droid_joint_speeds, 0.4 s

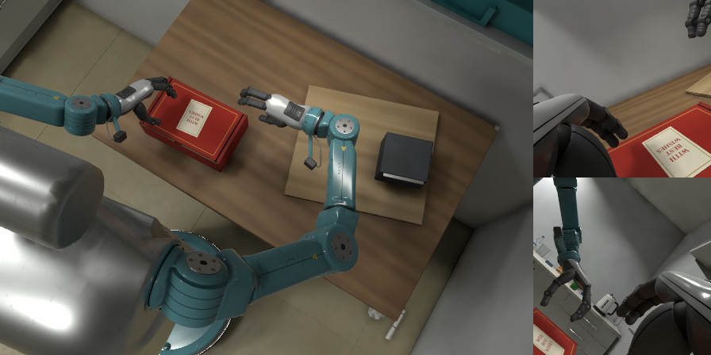R joints 41 40 -47 69 -38 69 82, 471 -149 193, 4 74 -67, 4 67 74, 60, tips 15 9 124, 21 84 125, 4 84 125. L joints 55 47 -94 122 -5 -52 105, 415 71 130, 18 -43 -89, -97 10 -24, 60, tips 15 -9 124, 21 -84 125, 4 -85 125. Torso joints 409. Base. Camera 34 -368 1328, 25 11 -96, 38 -92 0

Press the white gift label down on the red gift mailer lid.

[0.00, 0.00, 0.00, 0.00, 0.00, 0.00, 0.00, 0.37, 0.000, 0.000, 0.000, 0.000, 0.000, 0.000, 0.000, 0.000, 0.000, 0.19, 0.30, 0.03, 0.15, 0.26, 0.16, -0.11, 0.37, 0.000, 0.000, 0.000, 0.000, 0.000, 0.000, 0.000, 0.000, 0.000, -0.001, 0.000, 0.000, 0.000]
